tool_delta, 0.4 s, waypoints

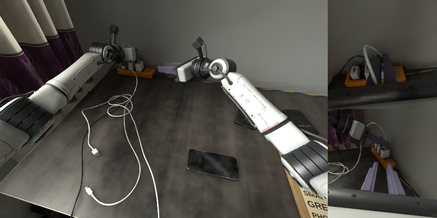R 1 314 572, -66 35 67, 71 0 70, 24. L -131 332 717, 30 44 85, 95 -14 -26, 6. Base. Head 5 44. Camera 436, 0 69 72, 100 0 0

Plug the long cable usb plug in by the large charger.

R500500500 L498501502507493508494 B500500500 E500499
